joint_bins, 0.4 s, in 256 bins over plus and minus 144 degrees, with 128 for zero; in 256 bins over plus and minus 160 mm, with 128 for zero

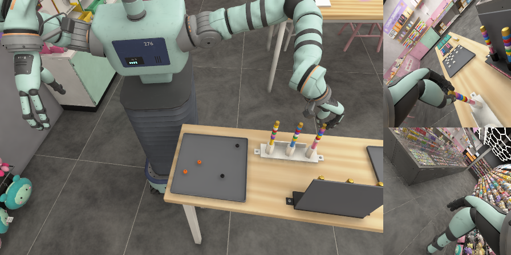R joints 138 56 -89 88 -112 99 -149, 528 -85 1250, 0 0 -100, 100 0 0, 81, tips 13 -10 103, 18 89 104, 3 90 105. L joints -13 109 14 102 104 -104 139, 398 586 990, 0 -1 -100, -3 -100 1, 6, tips 13 -30 104, 20 -48 106, 6 -50 105. Torso joints 216. Base. Camera 867 248 1592, -62 -9 -78, -3 100 -9

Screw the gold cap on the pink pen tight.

128 128 128 128 128 128 128 255 128 128 128 128 128 128 128 128 128 128 104 146 132 117 136 74 0 128 128 128 128 129 127 127 129 127 128 128 128 128
